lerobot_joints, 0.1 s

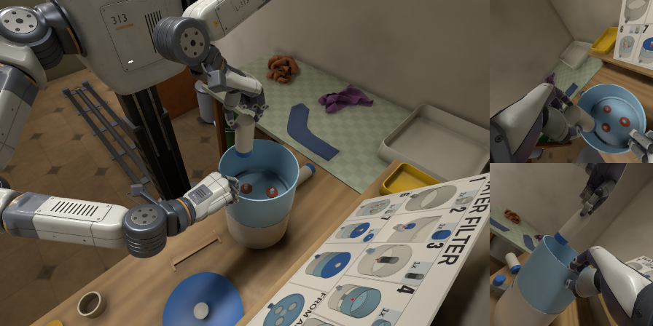R joints 58 47 -75 90 141 -47 -84, 514 -64 267, 0 57 -82, 0 82 57, 1, tips 15 38 124, 24 53 125, 5 53 125, -10 43 56, -22 42 51. L joints 111 8 -104 100 97 -111 160, 466 38 405, 0 0 -100, -29 -96 0, 26, tips 15 -18 124, 15 -74 125, 7 -44 65, -10 -42 57, -22 -41 52. Torso joints 849. Base. Camera 803 -268 781, -49 44 -75, 68 73 -2
{"right_j1.pos": 58.5, "right_j2.pos": 46.7, "right_j3.pos": -75.2, "right_j4.pos": 90.1, "right_j5.pos": 141.3, "right_j6.pos": -47.3, "right_j7.pos": -84.4, "right_grip.pos": 1, "right_thumb_x.pos": 14.7, "right_thumb_y.pos": 37.5, "right_thumb_z.pos": 123.7, "right_index_x.pos": 24.1, "right_index_y.pos": 53.4, "right_index_z.pos": 125.1, "right_middle_x.pos": 5.3, "right_middle_y.pos": 53.0, "right_middle_z.pos": 125.0, "right_ring_x.pos": -10.1, "right_ring_y.pos": 42.9, "right_ring_z.pos": 55.9, "right_little_x.pos": -22.0, "right_little_y.pos": 42.0, "right_little_z.pos": 50.6, "left_j1.pos": 111.3, "left_j2.pos": 8.3, "left_j3.pos": -103.6, "left_j4.pos": 100.5, "left_j5.pos": 96.7, "left_j6.pos": -111.5, "left_j7.pos": 159.6, "left_grip.pos": 27, "left_thumb_x.pos": 15.1, "left_thumb_y.pos": -17.9, "left_thumb_z.pos": 124.3, "left_index_x.pos": 15.3, "left_index_y.pos": -73.8, "left_index_z.pos": 125.5, "left_middle_x.pos": 6.5, "left_middle_y.pos": -44.2, "left_middle_z.pos": 64.6, "left_ring_x.pos": -10.3, "left_ring_y.pos": -42.3, "left_ring_z.pos": 57.2, "left_little_x.pos": -21.7, "left_little_y.pos": -41.3, "left_little_z.pos": 51.8, "t1.pos": 848.6, "forward.pos": 0.0, "left.pos": 0.0, "turn_left.pos": 0.0}

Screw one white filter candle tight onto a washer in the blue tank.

{"right_j1.pos": 58.1, "right_j2.pos": 46.7, "right_j3.pos": -75.0, "right_j4.pos": 90.1, "right_j5.pos": 141.6, "right_j6.pos": -47.3, "right_j7.pos": -84.9, "right_grip.pos": 0, "right_thumb_x.pos": 16.0, "right_thumb_y.pos": 55.6, "right_thumb_z.pos": 116.7, "right_index_x.pos": 21.4, "right_index_y.pos": 44.3, "right_index_z.pos": 121.4, "right_middle_x.pos": 5.1, "right_middle_y.pos": 44.3, "right_middle_z.pos": 120.3, "right_ring_x.pos": -10.4, "right_ring_y.pos": 42.3, "right_ring_z.pos": 56.2, "right_little_x.pos": -21.4, "right_little_y.pos": 41.5, "right_little_z.pos": 50.9, "left_j1.pos": 113.1, "left_j2.pos": 7.3, "left_j3.pos": -108.1, "left_j4.pos": 102.8, "left_j5.pos": 96.4, "left_j6.pos": -105.8, "left_j7.pos": 162.9, "left_grip.pos": 12, "left_thumb_x.pos": 15.4, "left_thumb_y.pos": -27.8, "left_thumb_z.pos": 122.8, "left_index_x.pos": 16.1, "left_index_y.pos": -64.1, "left_index_z.pos": 124.0, "left_middle_x.pos": 6.5, "left_middle_y.pos": -44.2, "left_middle_z.pos": 64.5, "left_ring_x.pos": -10.5, "left_ring_y.pos": -42.6, "left_ring_z.pos": 57.1, "left_little_x.pos": -21.0, "left_little_y.pos": -40.5, "left_little_z.pos": 52.3, "t1.pos": 849.0, "forward.pos": 0.1, "left.pos": 0.0, "turn_left.pos": 0.0}
